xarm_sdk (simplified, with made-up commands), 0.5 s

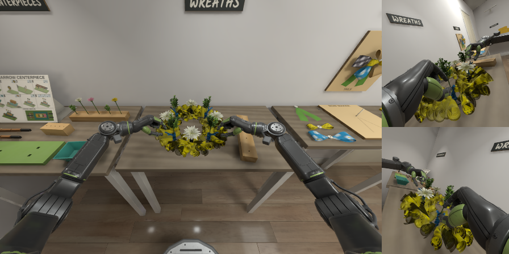R 561 -148 115, 13 71 -70, 51 56 66, 10, tips 15 29 124, 15 64 125, 6 44 74, -10 40 66, -22 39 59. L 563 138 119, 13 -71 -70, -52 55 -65, 9, tips 15 -29 124, 15 -63 125, 6 -44 74, -10 -40 66, -21 -39 59. Base. Camera 107 0 543, 75 0 -66, 0 -100 0
right.set_servo_cartesian([560.8, -147.7, 115.0, 136.6, -16.5, 152.8])
right.set_gripper_position(88)
right.move_thumb(15.0, 28.9, 124.4)
right.move_index(15.1, 64.2, 125.1)
right.move_middle(6.3, 43.5, 74.4)
right.move_ring(-10.2, 40.4, 65.7)
right.move_little(-21.7, 39.3, 59.4)
left.set_servo_cartesian([562.6, 137.9, 119.2, -136.9, -17.2, -152.3])
left.set_gripper_position(81)
left.move_thumb(15.4, -29.1, 123.9)
left.move_index(15.5, -62.6, 124.7)
left.move_middle(6.4, -43.8, 74.2)
left.move_ring(-10.4, -40.1, 66.0)
left.move_little(-21.3, -39.1, 59.4)
base.move(0.0, 0.0, 0.0)

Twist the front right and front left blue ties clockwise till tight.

right.set_servo_cartesian([569.7, -130.8, 98.5, 136.2, -16.8, 153.4])
right.set_gripper_position(30)
right.move_thumb(15.0, 33.9, 124.4)
right.move_index(15.1, 61.3, 125.9)
right.move_middle(6.2, 43.2, 74.6)
right.move_ring(-10.3, 40.4, 65.8)
right.move_little(-21.4, 39.3, 59.4)
left.set_servo_cartesian([571.3, 122.7, 97.2, -137.1, -17.7, -152.3])
left.set_gripper_position(34)
left.move_thumb(15.3, -33.1, 124.0)
left.move_index(15.4, -60.1, 125.3)
left.move_middle(6.4, -44.1, 74.4)
left.move_ring(-9.9, -40.2, 66.9)
left.move_little(-21.6, -39.2, 59.5)
